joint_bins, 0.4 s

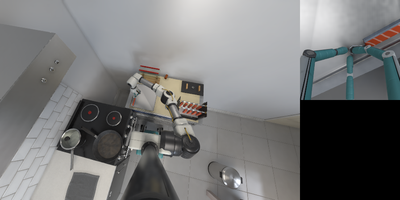R joints 66 -12 -83 52 -116 85 128, 488 242 38, 0 0 -100, -43 90 0, 12, tips 0 -13 200, 10 7 199, -11 6 200. Torso joints 493. Camera 33 7 1132, 36 5 -93, 14 -99 0

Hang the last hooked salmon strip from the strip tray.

128 128 128 127 128 127 128 13 128 132 127 126 126 128 131 127 128 128
